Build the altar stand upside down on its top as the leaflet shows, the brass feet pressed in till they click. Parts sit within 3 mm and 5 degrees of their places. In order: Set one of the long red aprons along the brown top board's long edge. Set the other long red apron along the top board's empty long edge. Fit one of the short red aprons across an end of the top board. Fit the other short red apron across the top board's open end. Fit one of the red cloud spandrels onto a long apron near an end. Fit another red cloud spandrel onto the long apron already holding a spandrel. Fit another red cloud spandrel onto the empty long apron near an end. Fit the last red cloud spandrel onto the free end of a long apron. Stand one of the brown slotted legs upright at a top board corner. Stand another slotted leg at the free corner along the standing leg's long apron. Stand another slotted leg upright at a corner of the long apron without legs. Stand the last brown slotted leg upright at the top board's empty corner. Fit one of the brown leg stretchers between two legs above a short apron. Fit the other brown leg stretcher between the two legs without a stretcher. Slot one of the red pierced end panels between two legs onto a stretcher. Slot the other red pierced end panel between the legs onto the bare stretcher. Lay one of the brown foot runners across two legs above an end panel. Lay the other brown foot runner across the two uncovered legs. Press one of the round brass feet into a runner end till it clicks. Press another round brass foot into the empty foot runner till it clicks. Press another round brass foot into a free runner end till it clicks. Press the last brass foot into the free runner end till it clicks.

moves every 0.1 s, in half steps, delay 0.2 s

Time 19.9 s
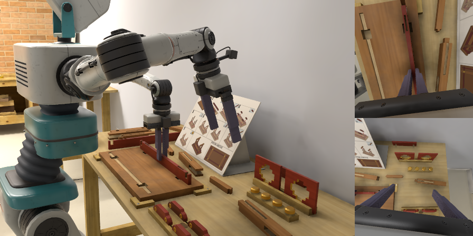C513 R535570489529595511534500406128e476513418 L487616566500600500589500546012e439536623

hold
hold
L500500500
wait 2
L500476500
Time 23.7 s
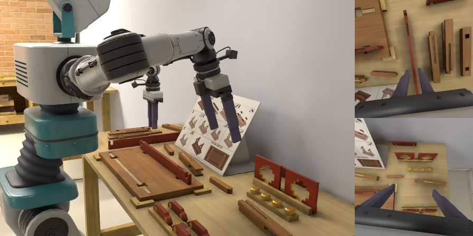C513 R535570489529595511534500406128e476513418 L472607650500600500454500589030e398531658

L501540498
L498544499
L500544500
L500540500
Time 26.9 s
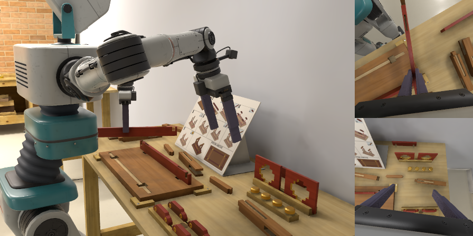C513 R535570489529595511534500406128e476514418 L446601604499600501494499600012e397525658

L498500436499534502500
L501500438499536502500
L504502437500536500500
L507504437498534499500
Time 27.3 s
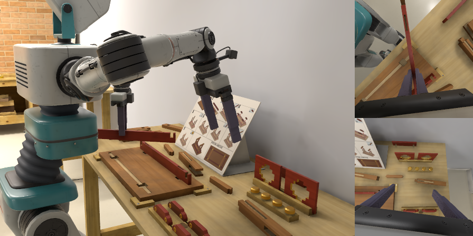C513 R535570489529595511534500406128e476514418 L446600590500600501521500598012e409525653

L509506438498534499500
L512506440500534500500
L513508439500536500500e555500455
L515510440498536499500e550502452
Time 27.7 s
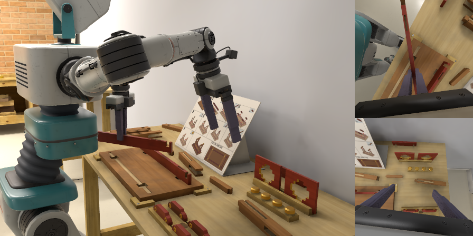C513 R535570489529595511534500406128e476514418 L448601576500600501547500588012e422526644

L515512440498534499500e545508456
L516514441497534501500e542508453
L520514443500536500500e540508452
L520518446500536500500
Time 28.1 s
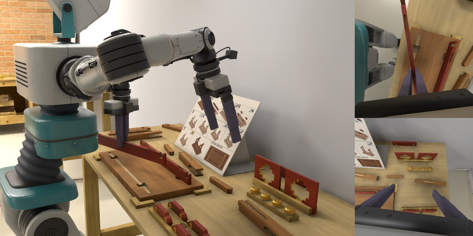C513 R535569489529595511534500406128e476513418 L451604563500600500569500572012e432527633

L521522449498532499500
L516524463498526499500
L509520477498520499500
L505510489498510499500
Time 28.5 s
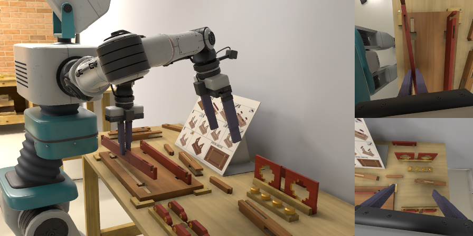C513 R535570489529595511534500406128e476514418 L455609551499600500585500552012e439531623

hold
hold
hold
L499506502
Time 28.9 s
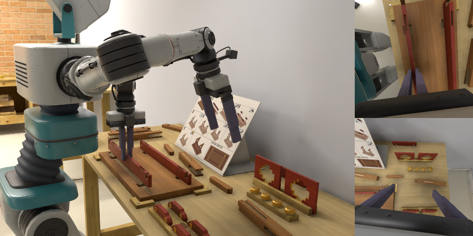C513 R535570489529595511534500406128e476514418 L456611549500600500589500546012e440532622

L499512502
L498514499
L498514499
L500512500
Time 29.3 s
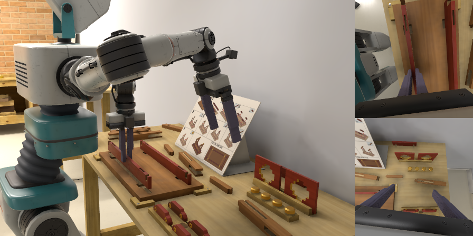C513 R535570489529595511534500406128e476514418 L456613549500600500589500546012e440533622

L500508500
L500506500
L500504500
L502502501
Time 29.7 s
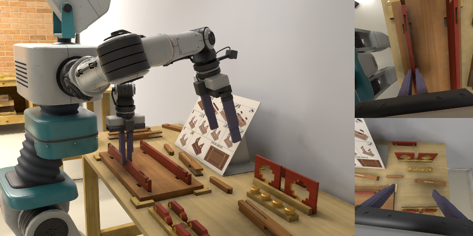C513 R535570489529595511534500406128e476514418 L456615549500600500589500546012e440534622

L503500502
L501500503
L496500502
L496500499
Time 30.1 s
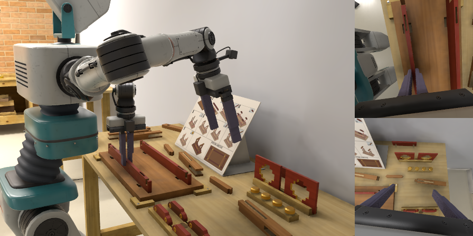C513 R535570489529595511534500406128e476514418 L456615549499600500589501546012e440534622

L497502498500498500500
hold
L501500496
L501502498
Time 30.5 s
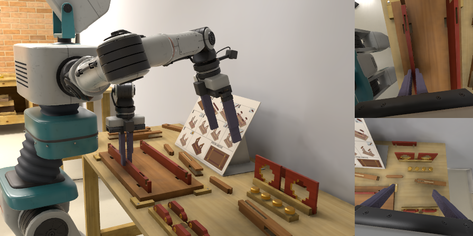C513 R535570489529595511534500406128e476514418 L456616549500600501589500546012e440534621

L500504500
L499504502
hold
hold
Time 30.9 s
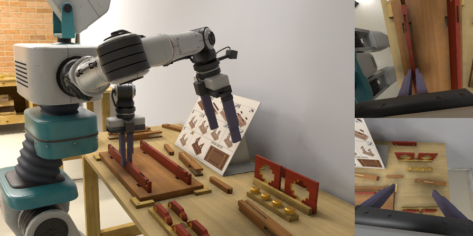C513 R535570489529595511534500406128e476514418 L456616549500600500589500546012e440534621

L499502502500500500513
hold
hold
hold
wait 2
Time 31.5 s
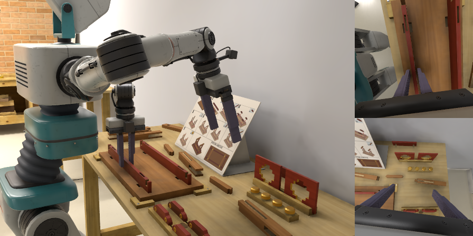C513 R535570489529595511534500406128e476514418 L456616549500600500589500546025e440535622

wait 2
L500476500
L501454506
L498456538
L496470573
L487482593500498500500
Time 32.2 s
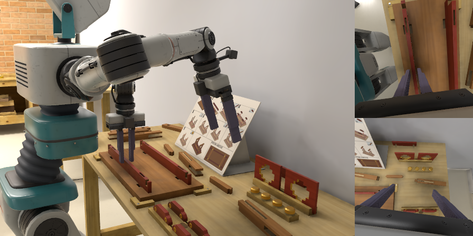C513 R535570489529595511534500406128e476514418 L456610551500600500589500546025e438531625

L477490601502498501505
L470496601
L465498600
L464498599
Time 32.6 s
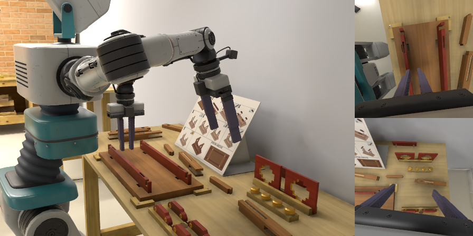C513 R535570489529595511534500406128e476513418 L452606572500600500588500547025e423528643

L462500598e402490559
Re500496500 L459500598502498501500
L458500597
L456502596
